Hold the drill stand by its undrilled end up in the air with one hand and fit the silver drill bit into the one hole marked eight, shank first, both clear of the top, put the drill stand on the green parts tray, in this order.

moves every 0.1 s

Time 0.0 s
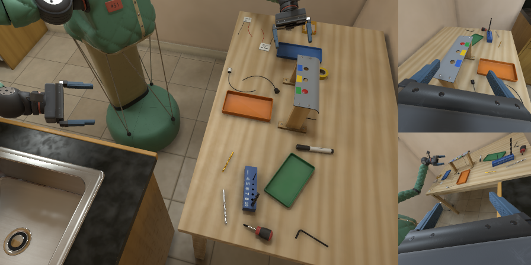C557 R416661383591534524514528405110e250618415 L590670461506541409404526505110e561699623

R499499501 L500499501
R499497501 L500497501
R500492501e502496496 L499492501e500495497
R500485501e503488495 L499485502e500488497
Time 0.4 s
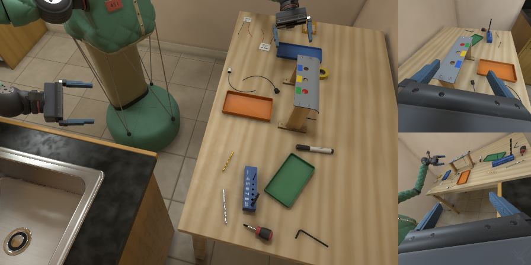C557 R416659382591534524514529405110e250617415 L590668461506541409404526505110e562698623

R499479502e503482496 L500479502e500482497
R499474502e502480497 L500475502e502479496
R500472501e502480497 L500472501e502478495
R500474501e502480496 L499474501e502479495
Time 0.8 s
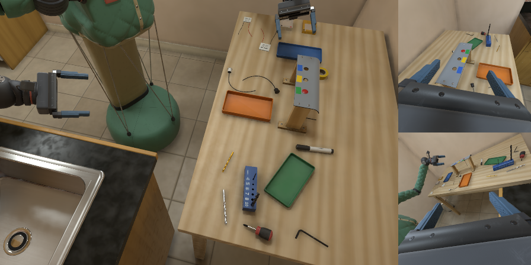C557 R416649383591534524514529405110e250608415 L590658461506541409404526505110e562689623

R500475501e502481496 L499476501e501480496
R499479501e502482496 L500479501e500482497
R499479501e502482495 L500479501e500481497
R499476501e503479496 L500476501e501479497
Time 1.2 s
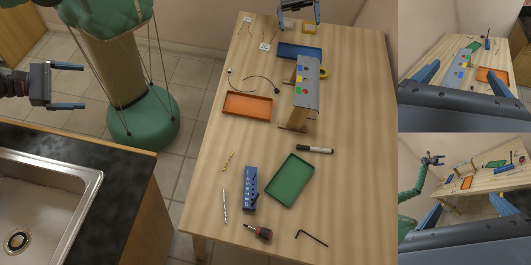C557 R416640382591534524514529405110e250599415 L590649461506541409404526505110e562680623

R500477502e503481496 L499476502e501480497
R500478502e503482496 L500477502e501482496
R499480501e503484495 L500480501e500483496
R499479501e502482495 L500479501e500482496
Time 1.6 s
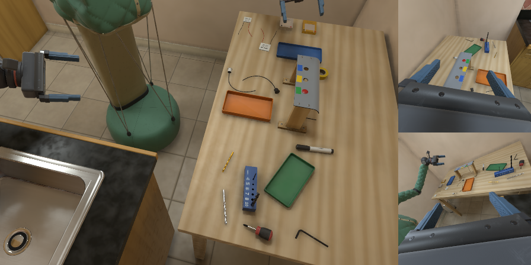C557 R416631382591534524514529405110e250590415 L590640461506541409404526505110e562671623

R499477501e503480495 L499477501e500480497
R500478502e503480495 L499479502e500480497
R500484502e503483494 L499484502e499483498
R500491501e503491494 L500491501e499491497
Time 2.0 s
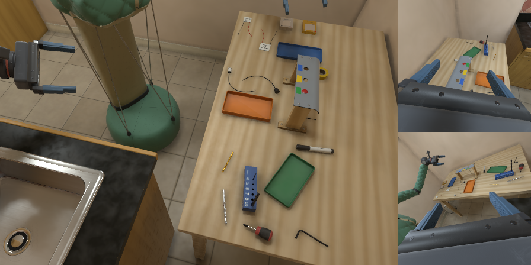C557 R416624383591534524514528405110e250581415 L589632461506541409404526505110e562662623

R499496501
L500500501
hold
hold
R500499501500500500460 L499498502500500500460
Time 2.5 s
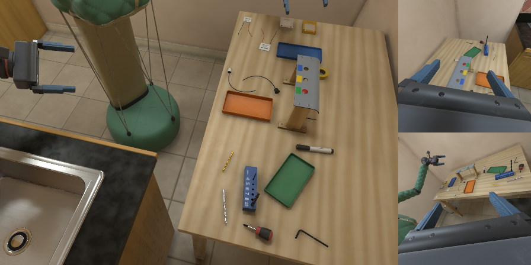C557 R416624383591534524514529405110e250580415 L590633461506541409404526505110e561661623

R504502499498499498460 L498499499500500500460
R511505497497498496460 L497501496501500500460
R521512492494497493460 L495504490502500501475
R530517488491496490460 L494506485502500501500
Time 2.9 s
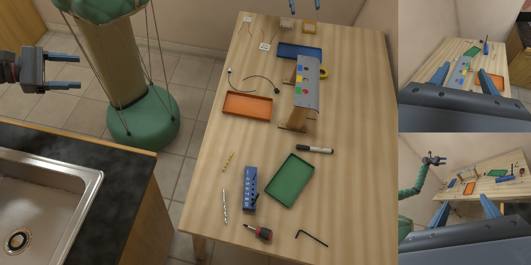C557 R421626381592530525518523404070e253586409 L589634459506543410403525506066e562662621

R536522486490495487460 L491509478503500501500
R538523486489495486500 L488510475505500501500
R539523486489494486500 L486511472505500502500
R538523486489494486500 L486512473505500502500
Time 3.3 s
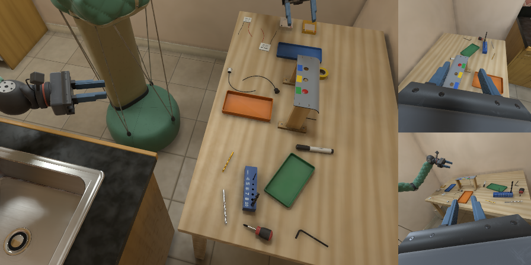C557 R437636374594516529529504404030e266603393 L584638448505548413403523507066e565666609

R538523487489495486500 L486513473505500502500
R538523487488495486500 L487511473505500501500
R539522487488495486500 L487511472505501501500
R539523487488495486500 L486512472505501502500
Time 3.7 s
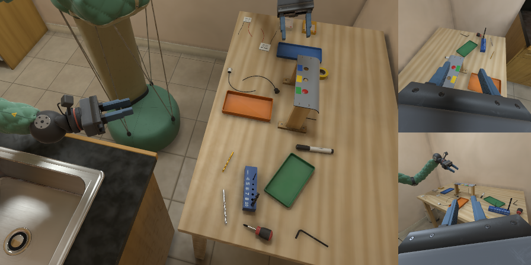C557 R453647368593502536535482408030e282620381 L579644436503555416403520509066e566670594

R537523487489495488500 L487513472505500502500
R536523487489494490500 L487513472505500502500
R535522487488494493500 L487513472505500502500
R532521487488494496500e547525483 L487513473505500502500
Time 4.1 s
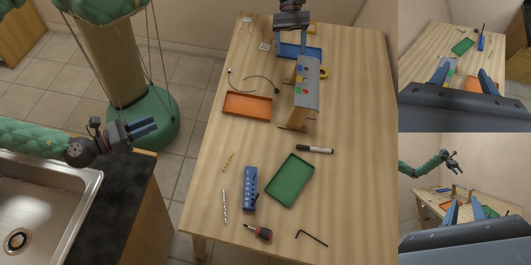C557 R468657361590495544539462416030e299637374 L573651423501561421402516511066e567673580

R529519487489494500500e545515483 L487513474505500501500
R527518487489493503500e543509484 L488514474505500501500
R525519487488493506500e542503484 L488514473505500501500
R522518486488493509500 L488514473504500502500
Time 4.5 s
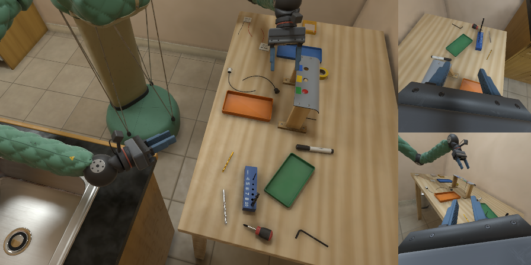C557 R480666355585505553548450428030e315640367 L568657411500567426402514512066e566675566

R520517486488494511500 L488516474504500502500
R519517486488494512500 L489516475504500501500
R519517486488494513500 L489517475504500501500
R519517486487494514500 L488517474504500501500
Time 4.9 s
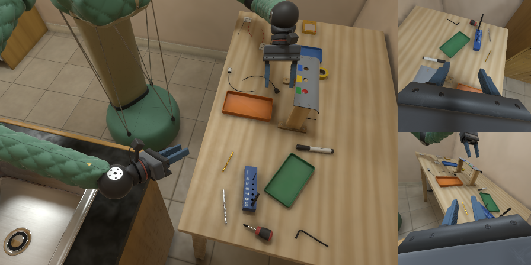C557 R488674348577528558563449441030e329636362 L563664399498571430401511513066e564676554

R519517485487494514500 L489518474504500501500
R518516485487493513500e547485489 L490519475503500501500
R518516485487493513500 L490519475503500501500
R518516485487494513500 L489518476503500501500
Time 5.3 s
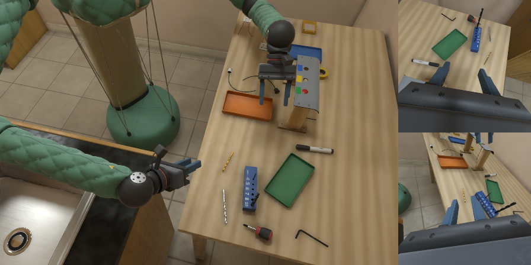C557 R496682341563552558577453457030e345629357 L559673388497575434401508514066e560678542

R518516485488494513500 L489518476504500502500
R518515484488494513500 L489519475504500502500e486505466
R518516483487494514500 L490520474504500501500
R517516484487494513500 L490519475503500501500
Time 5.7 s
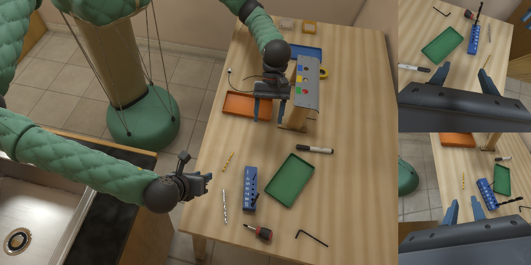C557 R503690333547572552588463472030e363624355 L554682377495579439401505515066e556679531

R517515485487493513500 L489518476503500501500
R517515484487493513500e563491505 L488519475503500501500
R517514483487494513500 L490518476503500501500
R518515483487494513500 L490518476504500501500
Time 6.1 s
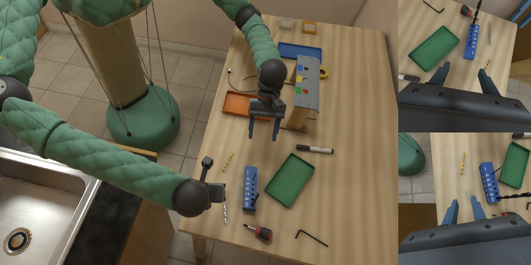C557 R511697326528587542596476487030e383618356 L550691366493582442401503515066e551679520

R518515483487493513500 L491517478504500501500
R517514484488493513500 L492514480
R515511486489494511500 L493512484502500500500
R513510489490495510500 L494508488
